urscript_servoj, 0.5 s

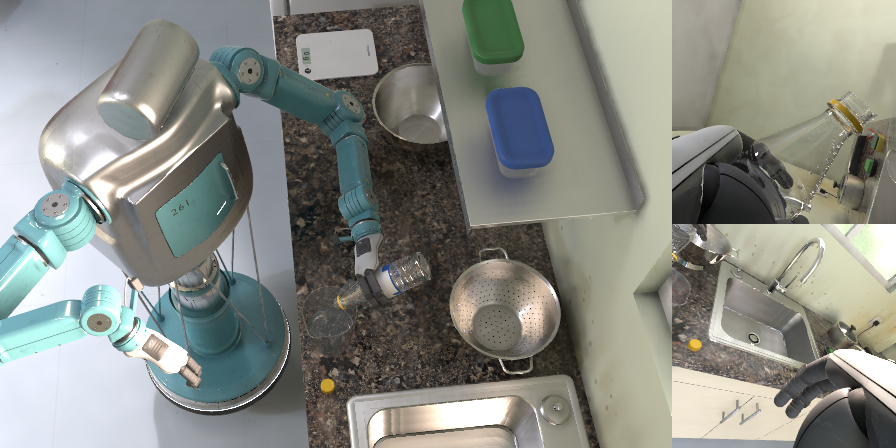R joints 100 88 -83 141 -105 72 -133, 361 -299 1186, 0 0 -100, 98 18 0, 56, tips 15 11 124, 24 82 125, 6 82 125. L joints 34 37 -44 108 15 -17 3, 565 91 1118, 80 -24 -55, -26 69 -68, 23, tips 16 -32 122, 21 -77 124, 4 -63 123. Torso joints 425. Camera 946 -515 2658, -32 38 -86, 77 63 -1
servoj([1.7511, 1.5301, -1.4557, 2.4676, -1.8332, 1.2530, -2.3291]) # right
rq_move(106) # right
set_thumb([0.015, 0.011, 0.124]) # right
set_index([0.024, 0.082, 0.125]) # right
set_middle([0.006, 0.082, 0.125]) # right
servoj([0.5912, 0.6471, -0.7675, 1.8793, 0.2563, -0.2981, 0.0572]) # left
rq_move(195) # left
set_thumb([0.016, -0.032, 0.122]) # left
set_index([0.021, -0.077, 0.124]) # left
set_middle([0.004, -0.063, 0.123]) # left
set_torso([0.425])

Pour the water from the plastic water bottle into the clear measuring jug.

rq_move(108) # right
set_thumb([0.015, 0.012, 0.124]) # right
set_middle([0.007, 0.082, 0.125]) # right
servoj([0.5944, 0.6627, -0.7947, 1.7406, 0.4785, -0.1596, 0.2145]) # left
rq_move(235) # left
set_thumb([0.017, -0.049, 0.118]) # left
set_index([0.021, -0.071, 0.124]) # left
set_middle([0.004, -0.059, 0.122]) # left
